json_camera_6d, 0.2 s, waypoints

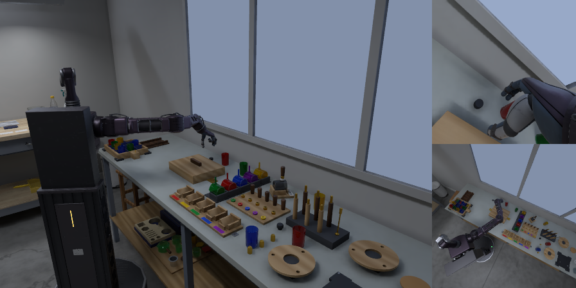R -47 7 1950, 2 95 31, 86 -18 48, 58, tips 13 4 104, 20 75 105, 5 75 105, -8 34 55, -18 33 50. Base. Camera 732, -2 -95 -31
{"arm": {"position": [-0.047, 0.007, 1.950], "rotation": [-0.511, -0.257, 0.820, 0.859, -0.176, 0.480], "gripper": 0.058, "thumb": [0.013, 0.004, 0.104], "index": [0.020, 0.075, 0.105], "middle": [0.005, 0.075, 0.105], "ring": [-0.008, 0.034, 0.055], "little": [-0.018, 0.033, 0.050]}, "base": [0.000, 0.000, 0.000]}

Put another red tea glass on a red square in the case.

{"arm": {"position": [0.007, 0.010, 1.932], "rotation": [-0.434, -0.268, 0.860, 0.900, -0.160, 0.405], "gripper": 0.058, "thumb": [0.013, 0.004, 0.104], "index": [0.020, 0.075, 0.105], "middle": [0.005, 0.075, 0.105], "ring": [-0.009, 0.034, 0.056], "little": [-0.018, 0.033, 0.050]}, "base": [0.000, 0.000, 0.000]}
